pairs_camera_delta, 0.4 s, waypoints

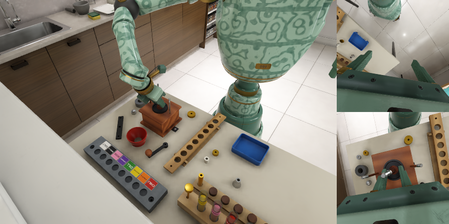R -40 -38 817, 32 40 86, 76 43 -48, 32. L 533 -108 580, 5 72 69, 99 6 -12, 110. Base. Camera 654, -4 -72 -70

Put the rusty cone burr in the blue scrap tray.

R: position x=+0 y=-4 z=-4 grip=-32 | L: position x=+0 y=+0 z=+0 | base forward=+0 left=+0 turn_left=+0.0
